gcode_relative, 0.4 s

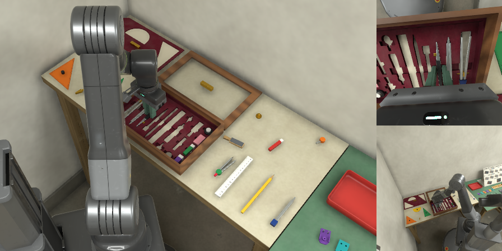R 224 399 24, 0 0 -100, -58 82 0, 14. Base. Camera 109 -518 1148, 16 59 -79, 97 -25 0

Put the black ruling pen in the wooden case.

G91 G1 X7.7 Y-11.2 Z21.2 A0.0 B-0.1 C-4.7 S13.8
